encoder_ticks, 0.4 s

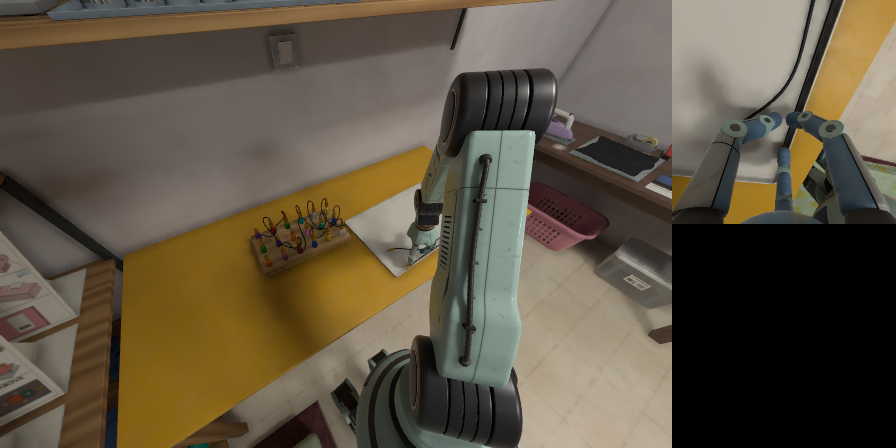R joints 46 31 120 -7 21 155, 254 -341 38, -7 -14 -99, -97 24 3, 32, tips 0 -11 147, 10 6 147, -42 25 147. Torso joints 266. Base. Head -34 49. Camera 38 166 713, 55 -37 -75, -56 -83 0
2567,2401,3409,1969,2283,3809,32,0,-11,147,10,6,147,-42,25,147,266,0,0,2048,1660,2603

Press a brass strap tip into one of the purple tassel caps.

2567,2395,3414,2056,2351,3812,32,0,-11,147,10,6,147,-43,25,147,266,0,0,2048,1661,2603
